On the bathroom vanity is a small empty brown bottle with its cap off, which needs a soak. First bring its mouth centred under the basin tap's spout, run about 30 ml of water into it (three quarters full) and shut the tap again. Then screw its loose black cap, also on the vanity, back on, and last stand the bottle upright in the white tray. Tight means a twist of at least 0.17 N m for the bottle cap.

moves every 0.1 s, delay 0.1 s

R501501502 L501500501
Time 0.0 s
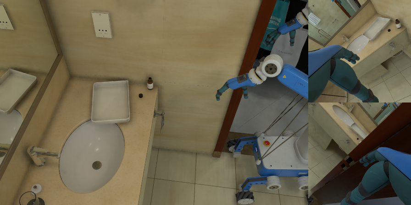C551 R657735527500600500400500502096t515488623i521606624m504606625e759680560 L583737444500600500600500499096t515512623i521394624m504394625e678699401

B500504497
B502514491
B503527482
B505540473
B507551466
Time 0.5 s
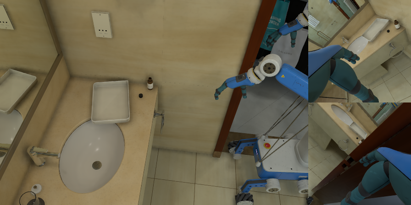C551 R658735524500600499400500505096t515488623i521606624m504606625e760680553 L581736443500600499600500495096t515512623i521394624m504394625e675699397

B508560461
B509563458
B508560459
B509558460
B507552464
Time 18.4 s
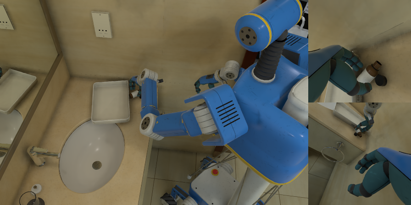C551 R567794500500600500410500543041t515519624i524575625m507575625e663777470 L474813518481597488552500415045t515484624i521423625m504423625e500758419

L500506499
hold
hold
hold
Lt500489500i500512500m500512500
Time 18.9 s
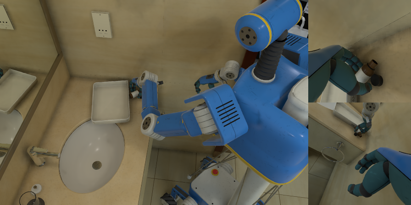C551 R567794500500600500410500543041t515519624i524575625m507575625e663777470 L474816518481597489552500415045t515484624i521423625m504423625e501759419

hold
Lt500489500i500512500m500512500
Lt500494501m500505500
Lt500493499i500505499m500502499
Lt501482494i499511496m500504497
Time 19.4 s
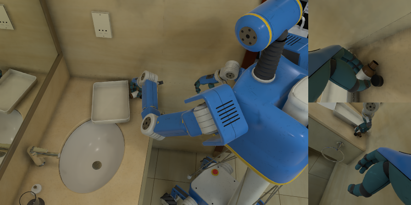C551 R567794500500600500410500543041t515519624i524575625m507575625e663777470 L474816518481597489552500415027t515476625i521434626m504434626e501759419

Lt502473490i499516494m500507496
Lm500508497
Lt503473491i500519494m500511497
hold
hold
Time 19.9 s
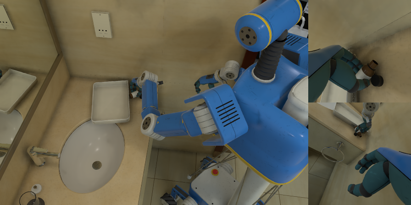C551 R567794500500600500410500543041t515519624i524575625m507575625e663777470 L474816518481597489552500415024t515474624i522435625m504434625e501759419

hold
hold
L502495500
L503491501
L504484502
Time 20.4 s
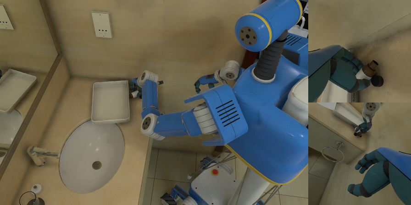C551 R567794500500600500410500543041t515519624i524575625m507575625e663777470 L475815518481597488552500415024t515474624i522435626m504434625e501759419

L506478501500500499500
L510469498502499498500
L513465494505498496500
L512473490511495491500
L509485488516493486500
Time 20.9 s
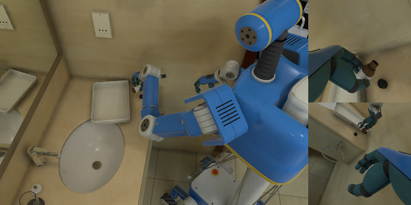C551 R567794500500600500410500543041t515519624i524575625m507575625e663777470 L479802518486599494554502416024t515474624i522435626m504434625e500759417

L508493486518492484500e506516467
L508494486519491484500e509516465
L509495484520491484500
L510496484520492484500
L511496484520492484500
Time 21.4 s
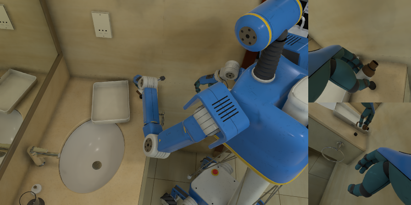C551 R567794500500600500410500543041t515519624i524575625m507575625e664777470 L485799512512595527568512428024t515474624i522435626m504434625e504767400

L511496484520491484500
L511497484519491484500
L511497485519491484500
L511498485520491484500
L512498485520492484500
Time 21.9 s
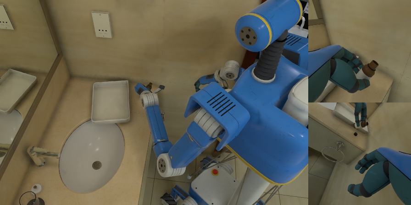C551 R567794499500600500410500543041t515519624i524575625m507575625e663777470 L491797505530573562582513445024t515474624i522435626m504434625e518776384

L512498485519492484500
L512498485519492484500
L511498486519492485500
L511499487517492486500
L510499490514493488500
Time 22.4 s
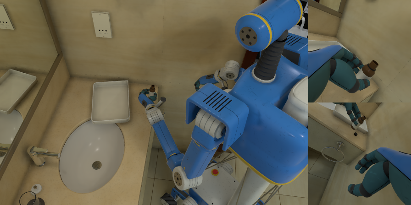C551 R567794499500600500410500543041t515519624i524575625m507575625e663777470 L497795499535537586592504461024t515474624i522435626m504434625e534779372

L507499492511495491500
L504498496t504473490i498518493m501510496
L502499498502499499500
hold
hold
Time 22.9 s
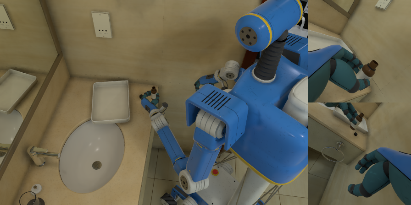C551 R567794500500600500410500543041t515519624i524575625m507575625e663777470 L499794496532522592594499467024t516474624i521435625m505435625e541780369

hold
hold
B501501503
B504506511
B509513523
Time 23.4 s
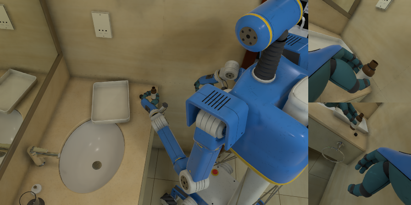C551 R566794499499600500409500542041t515519624i524575625m507575625e663777470 L499794496532522592595499468024t516474624i521435625m505435625e541780369

B514521536
L495500497 B518528547
B521534558
B523538566
B525542572
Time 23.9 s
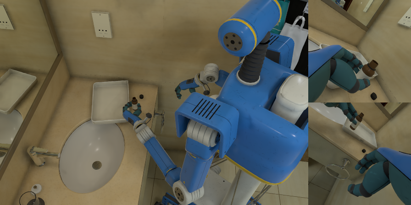C551 R537794489499600500404500527041t515519624i524575625m507575625e640777475 L470794474516522596599499484024t516474624i521435625m505435625e533780357

B527545577
B528546579
B527546579
B526544577
B525542573
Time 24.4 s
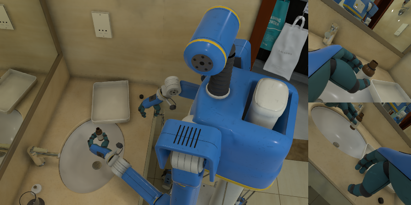C551 R491794459500600500400500499041t515519624i524575625m507575625e595777475 L431795427489522597599499512024t516474624i521435625m505435625e525780333

B523538566
B521534559
B517527548
B513521537
B509514525
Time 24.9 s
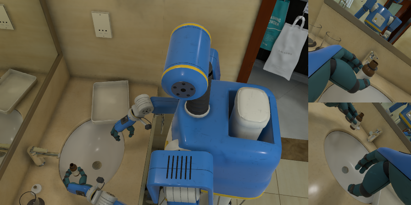C551 R463794428500600500403500477041t515519624i524575625m507575625e559777466 L412795383468522592594499533024t516474624i521435625m505435625e524780311

B505507512
hold
hold
hold
hold
